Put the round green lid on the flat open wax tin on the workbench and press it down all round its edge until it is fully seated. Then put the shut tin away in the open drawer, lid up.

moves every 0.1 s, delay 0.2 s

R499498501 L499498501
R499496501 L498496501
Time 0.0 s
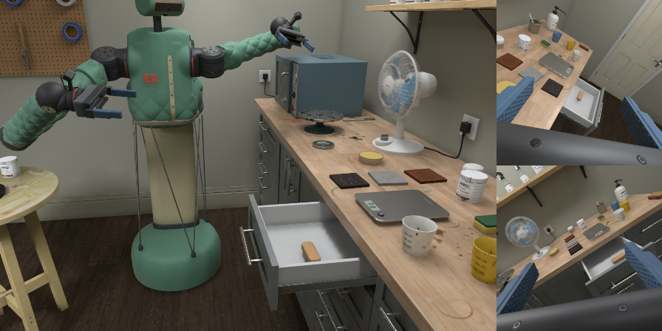C522 R416555504599507493491527404110e278603587 L551525626529529409410476464110e555522801

R499491501e504493499 L498491501e505493494
R498483501e504485499 L499483502e505485494
R498475502e504479499 L499476502e505478494
R499472502e504477498 L498472502e505476494
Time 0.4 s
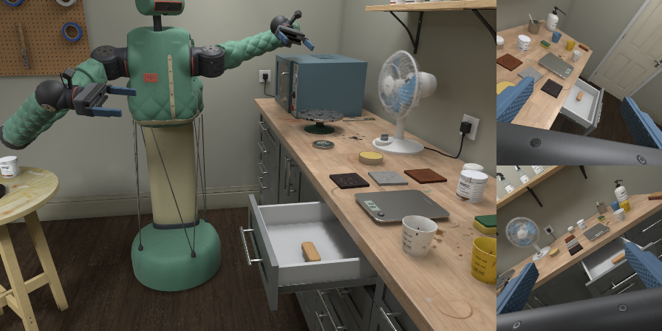C522 R416553504599507493491528404110e278602587 L551523626529529409410476464110e556520800

R499471501e504476497 L498470501e505475493
R499475501e504478498 L499474501e505477493
R498478501e503480499 L499477501e505479494
R498478501e504480499 L499478501e505480494
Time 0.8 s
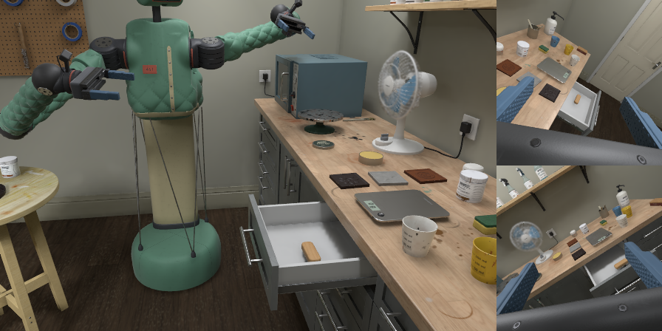C522 R416542504599507493491527404110e278592587 L551512626529529409410476464110e555510800

R498478501e504480499 L498477501e505480494
R499479501e504481499 L498478502e506481494
R499479501e504480499 L499479502e506480494
R499483501e504482500 L499483501e506481494
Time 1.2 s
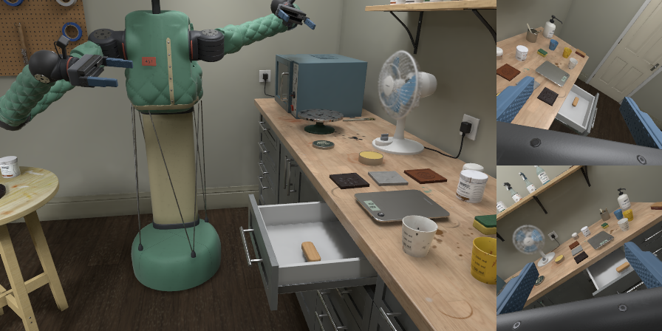C522 R416532504599507493491528404110e278581587 L551502626529529409410476464110e555499801

R498491502e504491500 L498491501
Re504498499 L498496501
hold
R499497500
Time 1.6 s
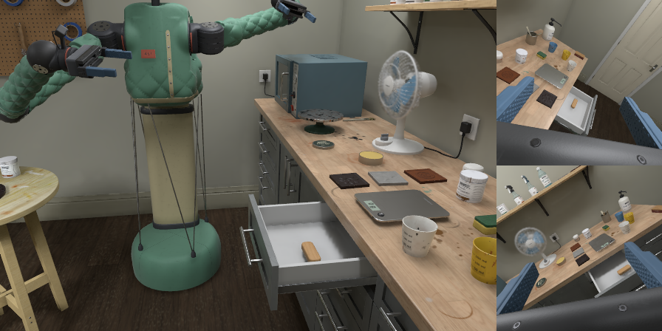C522 R416528504599507493491527404110e278576587 L551498626529529409410476464110e555494801

hold
hold
L501504502501499500500
L505512501503498501500
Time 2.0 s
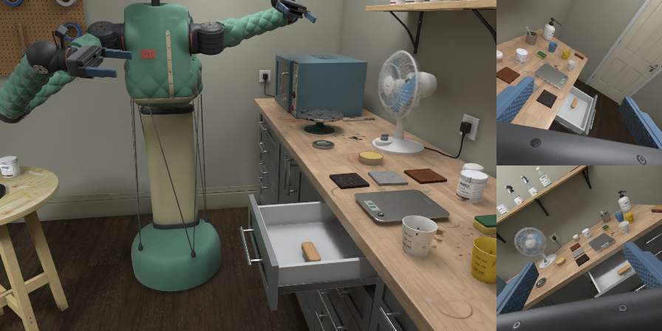C522 R416528504599507493491528404110e278576587 L551498626529529409410476464110e555494801

L511524500505496502500e509498489
L517537500508495503500e511499486
L520546501510493504500e512497484
L521550501511493504500e513495481
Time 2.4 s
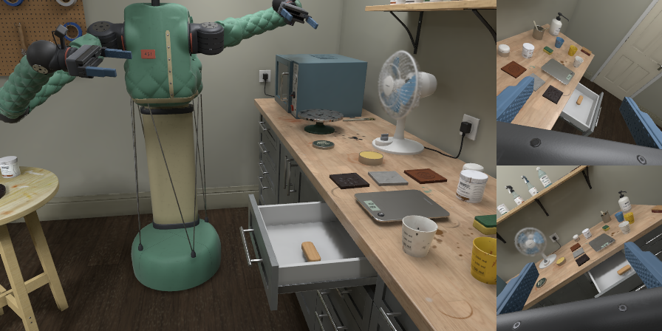C522 R416528504599507493491527404110e278576587 L554506626532535412412476459110e556493800

L520551502511493504500e515498479
L518550502510493504500
L516551503510493504500
L516552503510493504500e518501474
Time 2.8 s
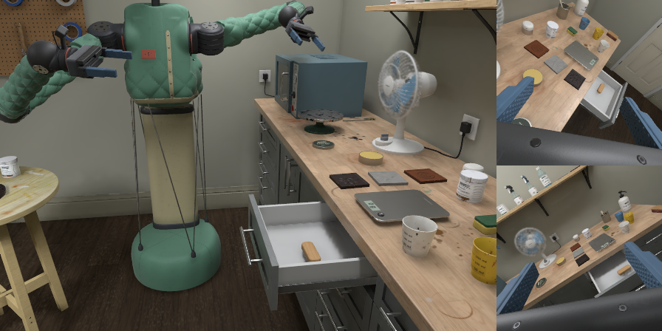C522 R416528504599507493491528404110e278576587 L565530625538551423419478446110e560491793

L515552503510493503500e520506473
L513552503510493503500e520505471
L513552504510493504500e519505470
L513553505510493504500e520510470
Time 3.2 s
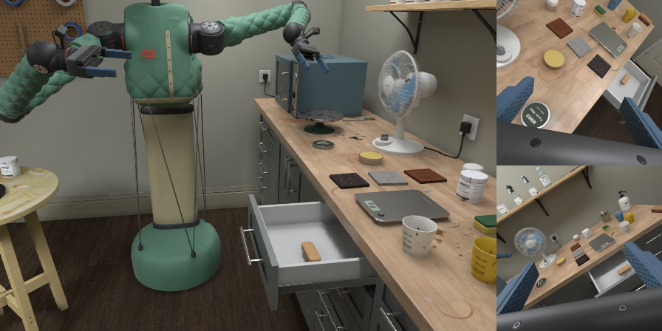C522 R416528504599507493491527404110e278576587 L572553626542564435426483435110e566492785

L511552505509493503500e520511469
R498498502 L510552505509493503500e520512469
L509553505510494504500e519514467
L509553505509494504500e518516466
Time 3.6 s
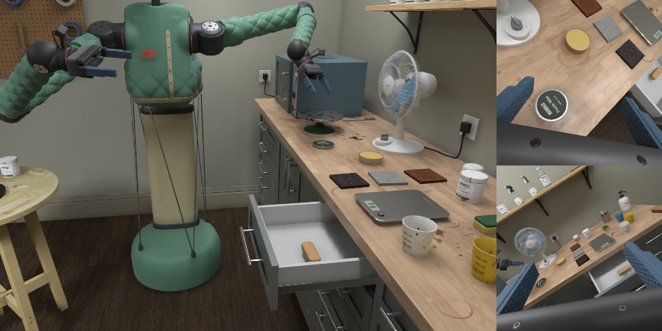C522 R416528504599507493491527404110e278576587 L577574627544573447433488427110e571494777

L508552505509494503500e518517467
L507549506508494503500e516519468
L506544506507495503500
L505537505506496502500
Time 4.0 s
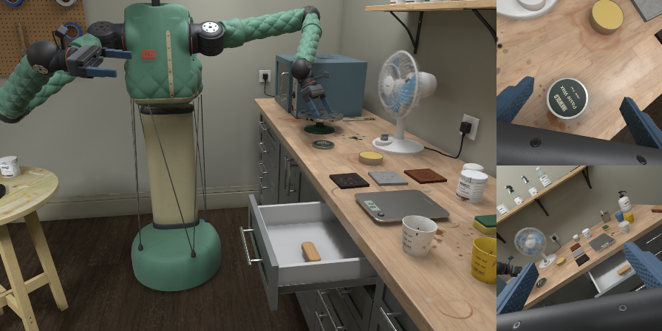C522 R416528504599507493491528404110e278576587 L581597629544581461440495420110e578499765

L502527504505497501500
L501518503503498501500
L500508502502499501500
hold
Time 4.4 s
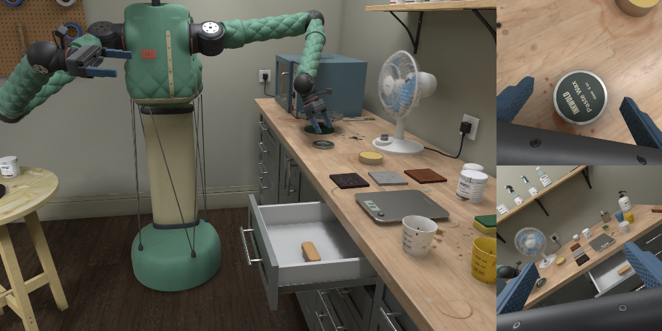C522 R416528504599507493491528404110e278576587 L583613630543585471445499417110e582505755

hold
hold
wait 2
L498496501
hold
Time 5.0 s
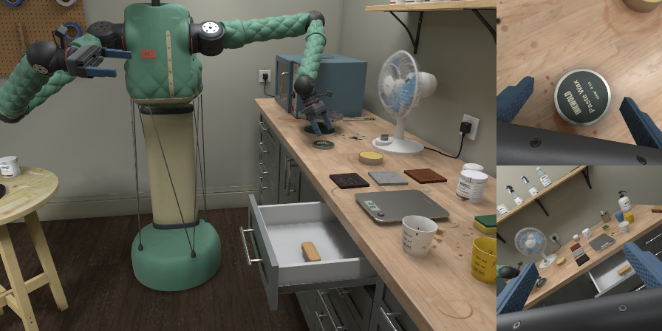C522 R416528504599507493491527404110e278576587 L584614631543586472445500416110e582505755

hold
hold
L498505498
L496513496
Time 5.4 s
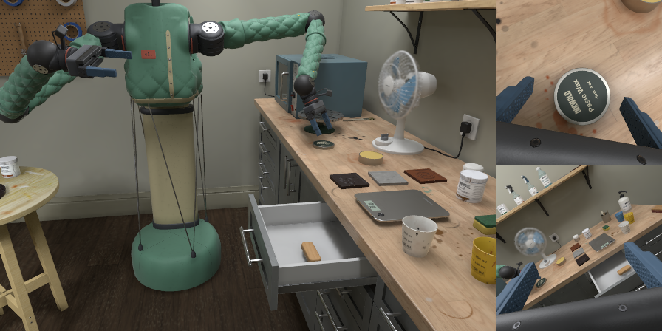C522 R416528504599507493491527404110e278576587 L583614631543586472445500416110e582505755

L496518494
L497517495
L498516497
L499514499
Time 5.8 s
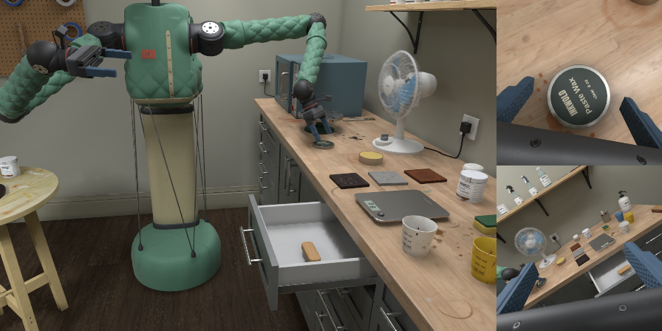C522 R416528504599507493491528404110e278576587 L583621628543586472445500416110e584508750

L500512500
L500509500
hold
L499500500
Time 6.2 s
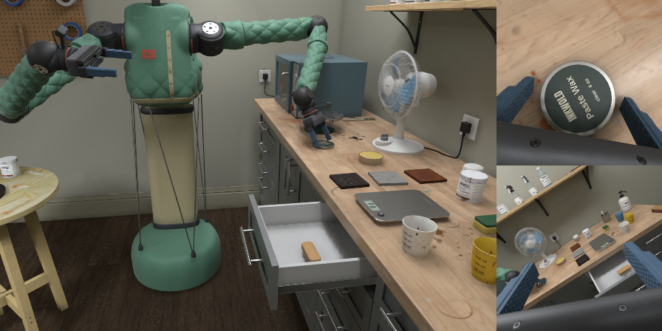C522 R416528504599507493491527404110e278576587 L583626628543586472445500416110e585510747

hold
L499498501500500500473
hold
hold
hold
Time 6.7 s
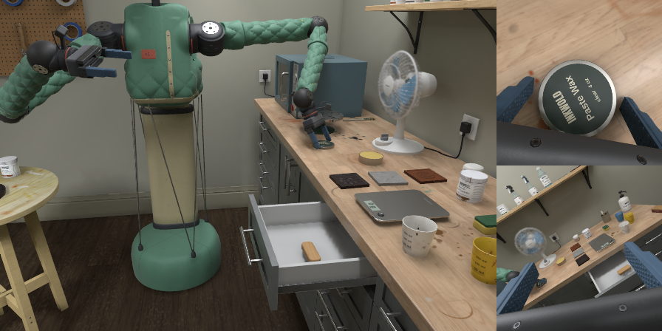C522 R416528504599507493491528404110e278576587 L583627627543586472445500416104e585511746

hold
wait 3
L501491499
L504483495
L510474488
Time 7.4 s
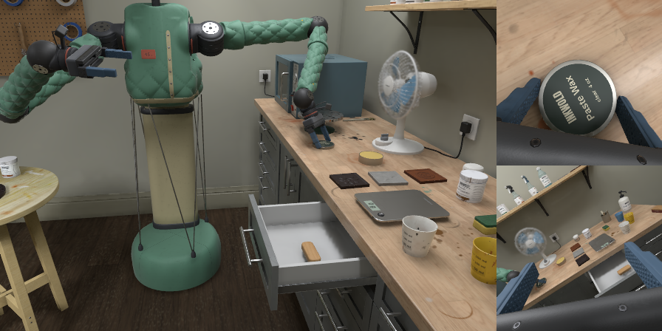C522 R416528504599507493491528404110e278576587 L583626627543586472445500416095e585511747

L517470481e502506497
L524473473e504512490
L529480466499501499500e506516480
L532490463e507520472
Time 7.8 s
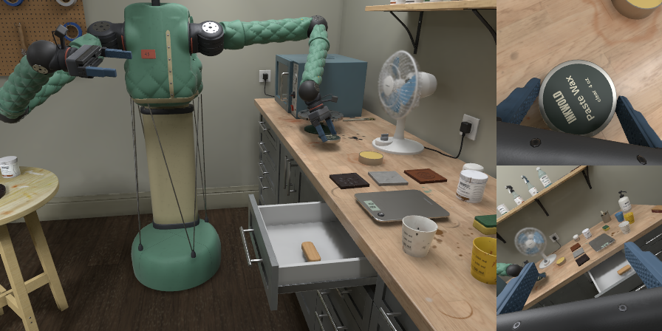C522 R416528504599507493491527404110e278576587 L589617621542586472445500416095e585510748

L533496463
L533499463
L531499466
L526498471
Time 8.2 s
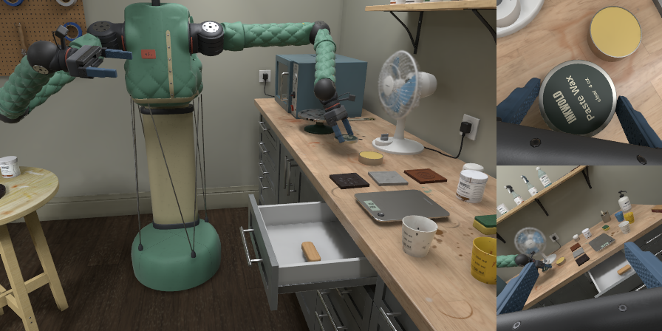C522 R417528504599507493491528404110e278576587 L605614603542586472444500417095e587519736

L520498477
L515498484
L509499490
L504498496
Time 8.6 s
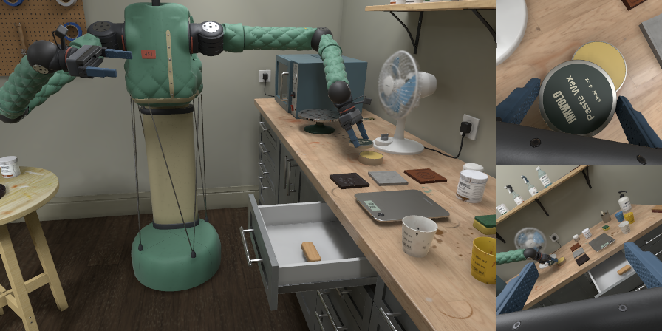C522 R416528504599507493491528404110e277576588 L614614592543586471444500417095e589524728

hold
hold
hold
L501501496498500499500
L504504490496500498500
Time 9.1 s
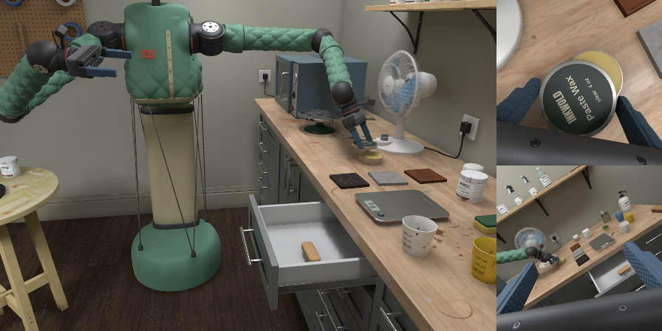C522 R416528504599507493491527404110e277576588 L616614590543586471444500417095e589525727

L505507486494501497500
L506508486494500497500
L505507487495500498500
L504505489496500498500
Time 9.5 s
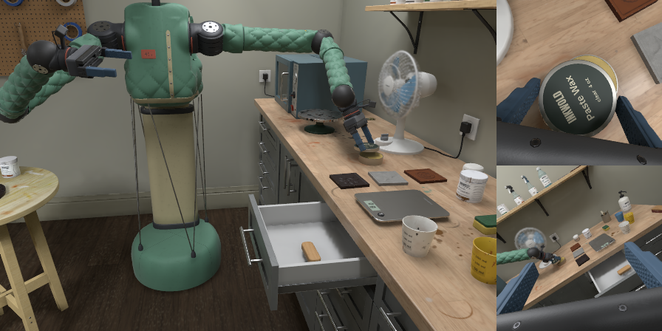C522 R416528504599507493491528404110e277576587 L618617586545583466444496417095e589527724

L503502492
L502499494
L501499497502500501500
L500501500505500503500
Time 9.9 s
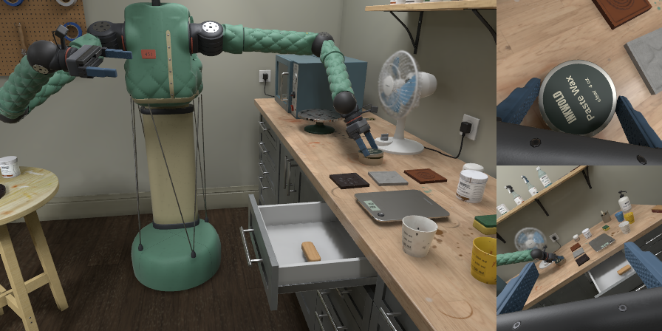C522 R416528504599507493491527404110e277576588 L620620581547580462444494417095e589530720

L499503500507500503500
L498504500508500503500
hold
L499499501
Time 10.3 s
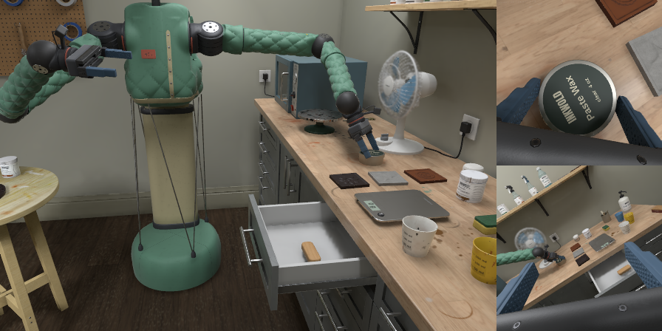C522 R416528504599507493491527404110e277576588 L620622580544584469444498417095e589532717

hold
hold
L499499501500500500510
L499499501500500500508
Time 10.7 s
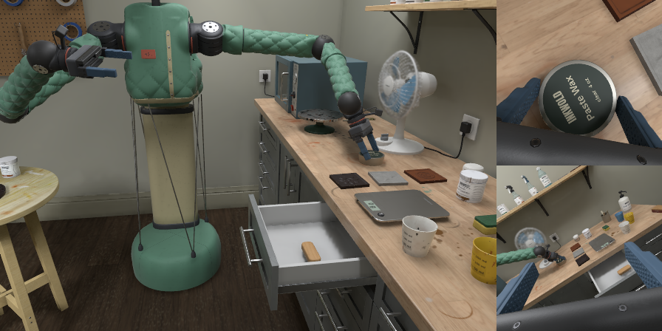C522 R416528504599507493491528404110e277576587 L620622580543586471444500417095e589532716

hold
hold
L499495501
L500487500
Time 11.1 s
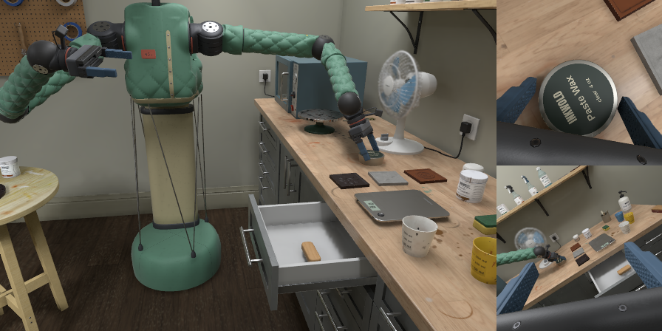C522 R416528504599507493491528404110e277576587 L620622580543586471444500417103e589532716

L501481500
L500485500
hold
L499498501
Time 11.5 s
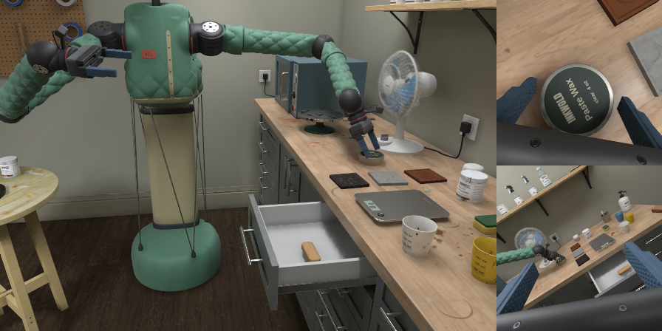C522 R416528504599507493491527404110e277576588 L621619580543586471444500417103e589531717

L500498501500500500469
hold
hold
hold
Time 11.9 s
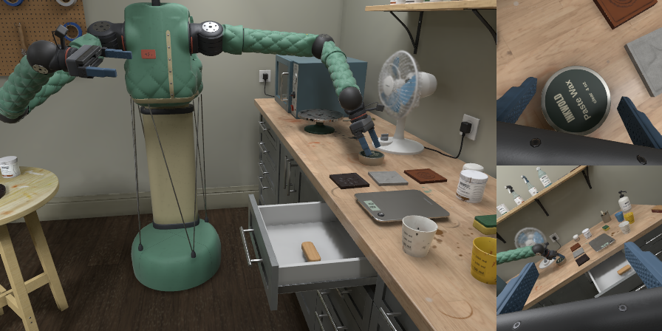C522 R416528504599507493491528404110e277576587 L621617580542586471444500417103e589531717

hold
hold
hold
hold
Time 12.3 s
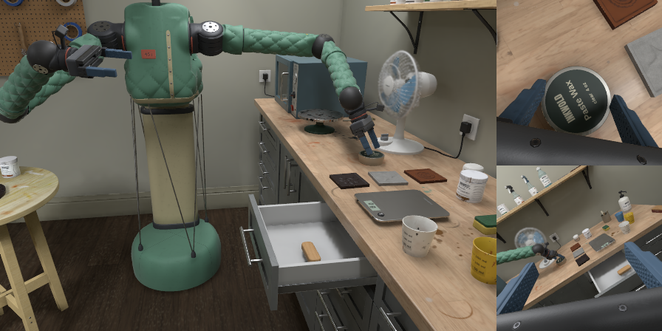C522 R416528504599507493491527404110e277576588 L621617580542586471444500417072e589531717

L498499501
L498504501
L499508501
L499510501
L499508501
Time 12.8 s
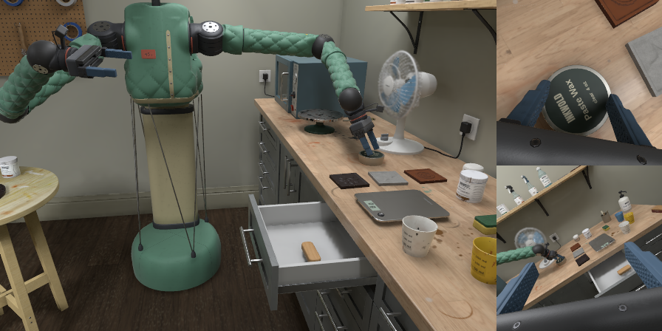C522 R416528504599507493491527404110e277576588 L621620580542586471444500417072e589531717

L499509501
hold
hold
L499499501
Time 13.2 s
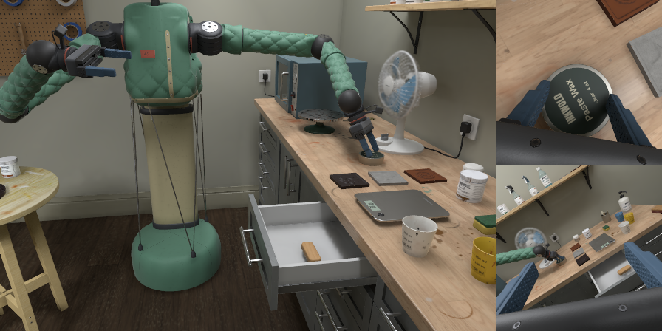C522 R416528504599507493491527404110e278576587 L621620580543585471444500417072e589532716

L501491500501500501460
L508488495
L514488490
L514493490
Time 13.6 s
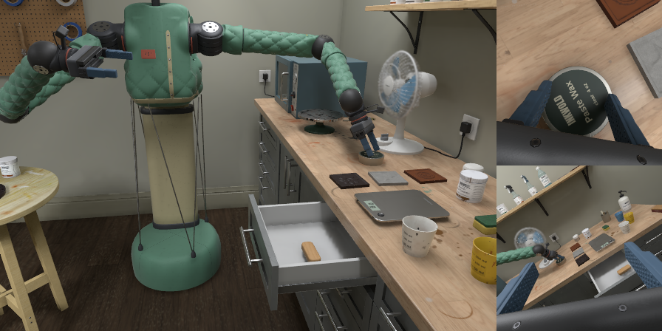C522 R417528504599507493491528404110e278576587 L622619579542586471444500417058e589532716

L511500492
L507507496
L502511499
L499509501
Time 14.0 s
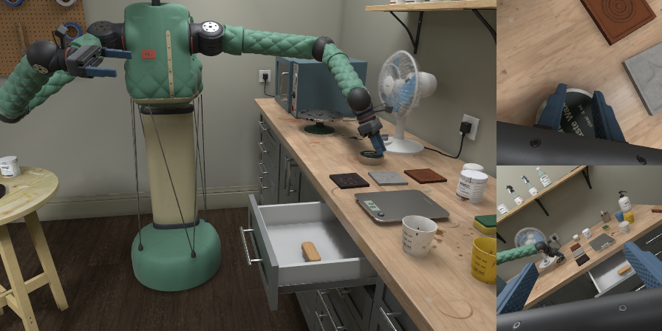C522 R416528504599507493491527404110e277576588 L628618575542586472444500417032e589533713

hold
L499499502
L496491503
L485487510
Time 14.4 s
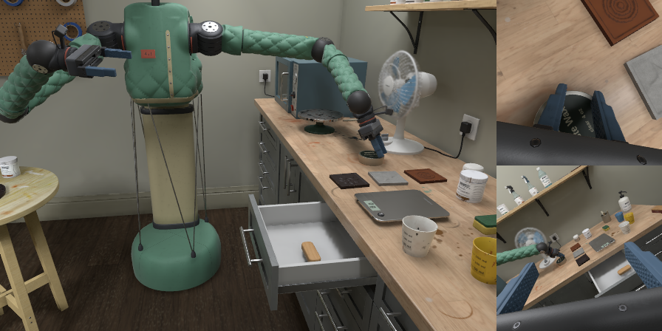C522 R416528504599507493491527404110e277576587 L628620575543585471444500417032e588534712

L472487519
L465494525
L466500523
L478508515
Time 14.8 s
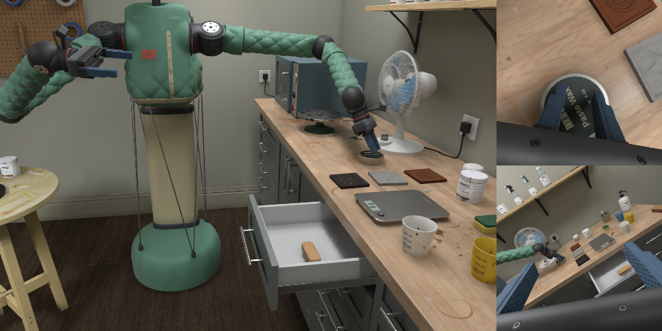C522 R416528504599507493491527404110e277576588 L619617581543586471444500417032e589530719

L491514505
L499512500
R500499500 L500506500
L500499500
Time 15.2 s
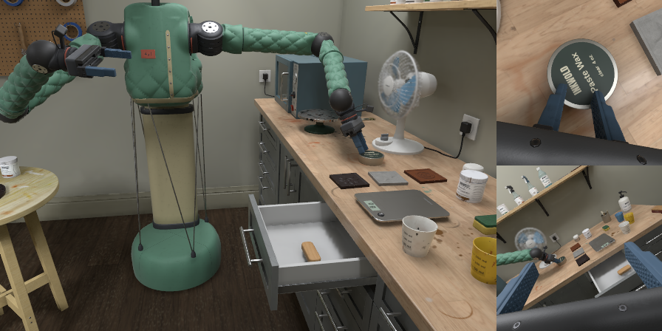C522 R416528504599507493491527404110e277576587 L613620585543586471444500417032e589529721

L501491500500500500540
L504487498500500500540
L507485496500500500540
L508489495500500500540
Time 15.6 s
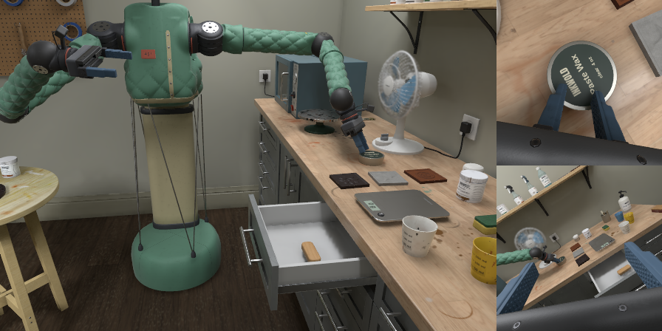C522 R416528504599507493491528404110e278576587 L614619584543586471444500417038e589529721

L507494496500500499539
L504497497
R499499501
hold
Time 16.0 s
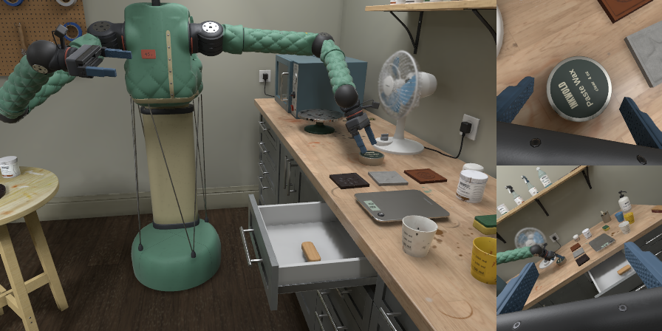C522 R416528504599507493491527404110e277576588 L617616582543586471444501417110e589529720

hold
L501503500
L503508498
L504512496
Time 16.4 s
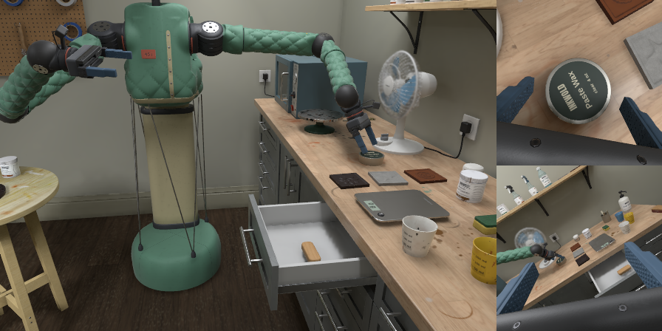C522 R416528504599507493491527404110e277576588 L618616582543586471444500417110e589530719

L504513497
L503512498
L501508500499500500500
L499503501
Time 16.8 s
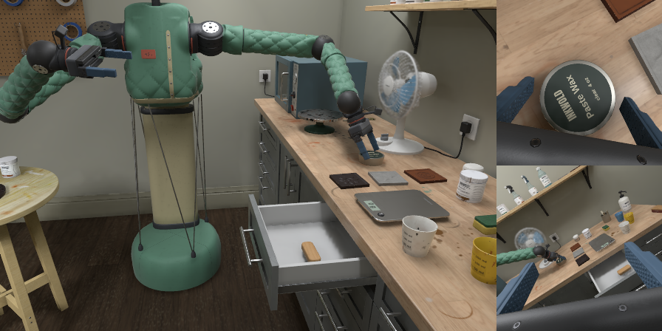C522 R416528504599507493491528404110e277576587 L620622580543586471444501417110e589533716

hold
L499498501
L499498501500500500470
hold
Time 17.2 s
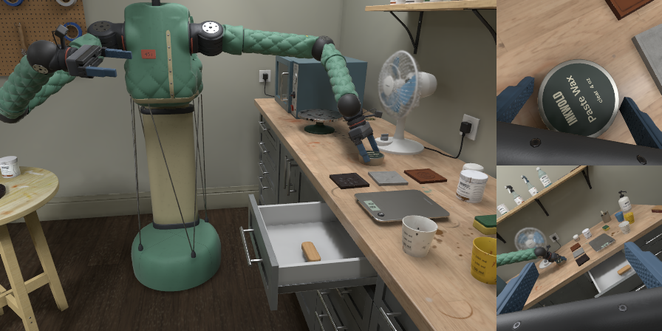C522 R416528504599507493491527404110e277576588 L620624580543585471444500417110e589533716

hold
hold
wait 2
L498490499500502500500
L495481496500504500500
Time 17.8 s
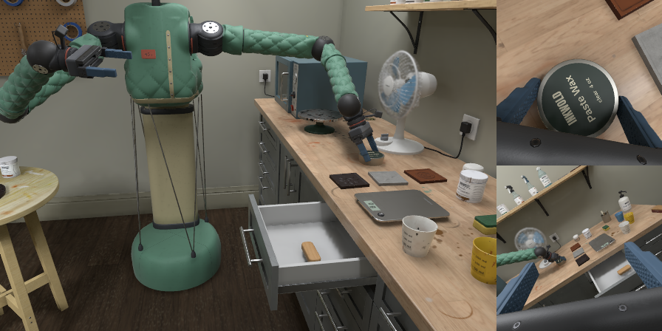C522 R416528504599507493491528404110e277576588 L620624580543586471444500417096e589533716

L488470490500506500500
L480466484500509500500e501498489
L472470475500510500500e500502480
L463476466500512500500e499508473
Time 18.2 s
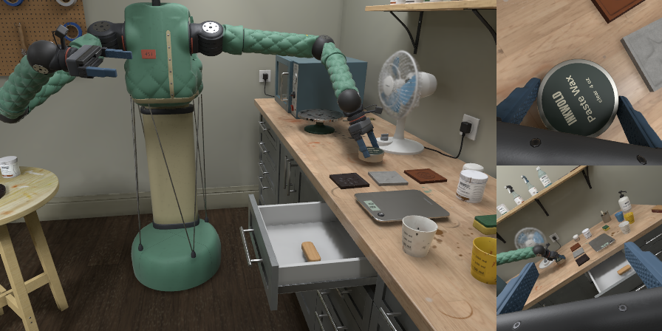C522 R416528504599507493491527404110e277576588 L618618578541586469440500420096e589532717

L459487463500511499500e498513468
L460497464499510500500e497517466
L460498464499510500500
L460498465500510500500
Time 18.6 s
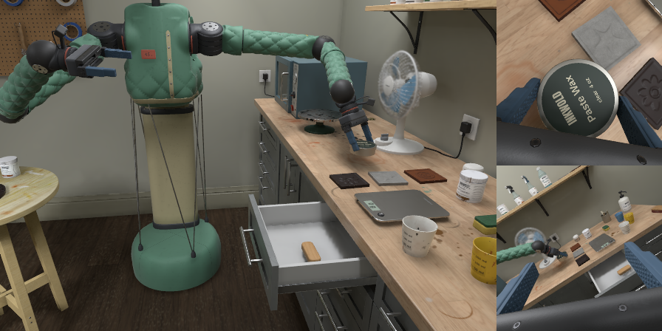C522 R416528504599507493491527404110e277576587 L605609565536586463428500430096e589533710

L459497465500510500500
L460497465499509500500
L459497464499510500500
L459497464500510500500
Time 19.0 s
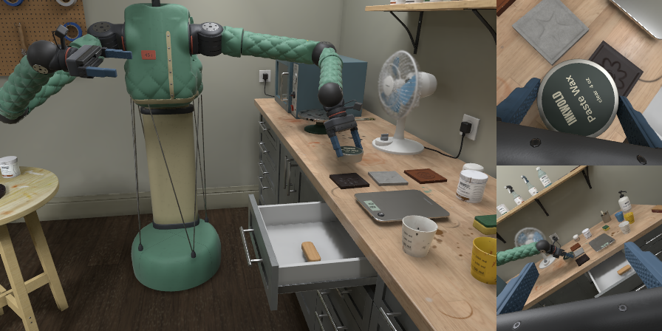C522 R416528504599507493491528404110e277576587 L586609548529586458418500443096e586540694

L460497465500510500500
L460497464499510500500
L460497464499509500500
L460497465500509500500
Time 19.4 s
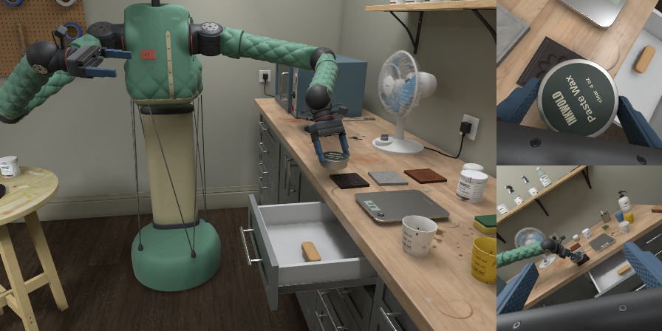C522 R416528504599507493491528404110e277576587 L571609534524586454411500454096e583544683

L459498465500510499500
L460499466499510499500e480510455
L460503466499510500500
L464509469500509500500
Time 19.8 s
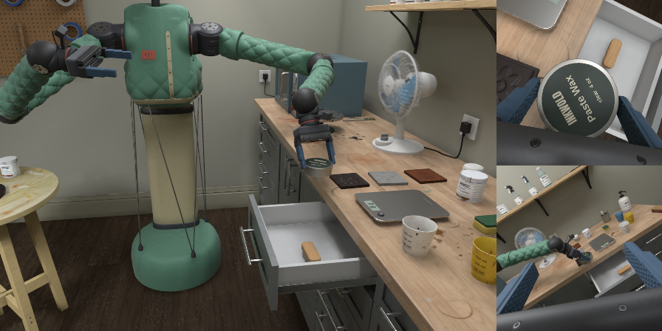C522 R416528504599507493491528404110e277576587 L552610517516586451405500469096e576549664

L471517476500506500500
L480518484
L489516492
L494509497
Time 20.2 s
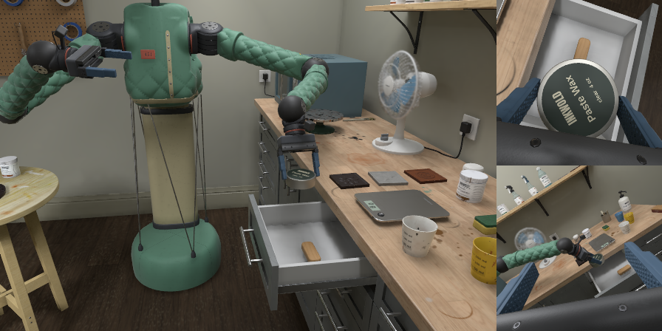C522 R416528504599507493491528404110e277576587 L540614505511586450402500479096e571552654

L497503500
hold
L498498501
hold
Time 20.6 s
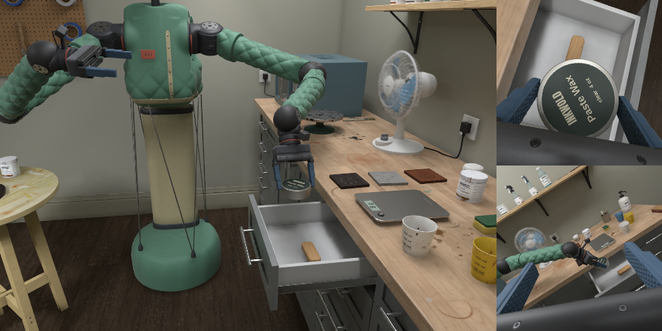C522 R416528504599507493491527404110e277576587 L537620503511586449402500479096e568555651

hold
hold
hold
L499505501
L498514500
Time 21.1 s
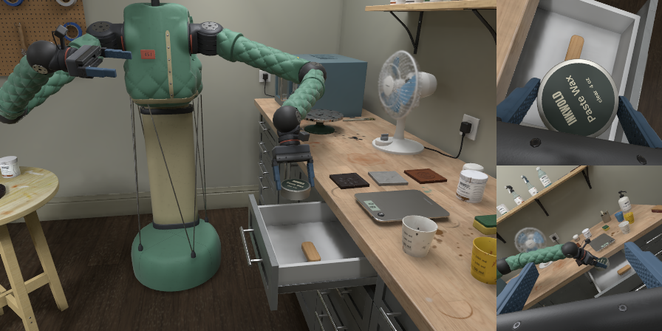C522 R416528504599507493491528404110e277576587 L537620502511586449402500479096e568555651

L496527499
L496537499
L497545500
L497548501
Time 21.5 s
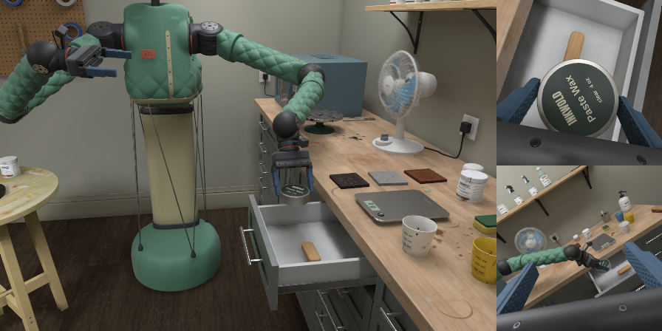C522 R416528504599507493491527404110e277576587 L536629502511586450402500479096e566560650

L499545501e484520487
L500538501
L499530501
L499522502
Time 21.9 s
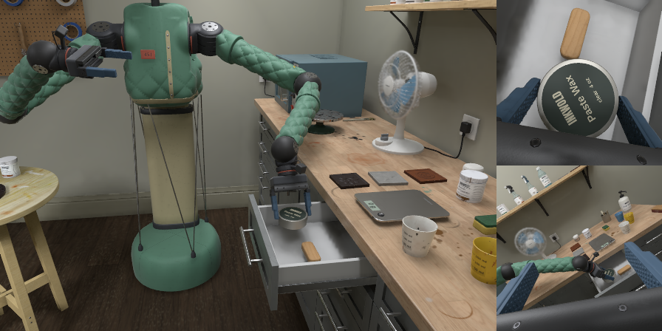C522 R416528504599507493491528404110e277576587 L536650501511586450402500479096e561568648

L499514502
L498509501
L499507501
L499505501
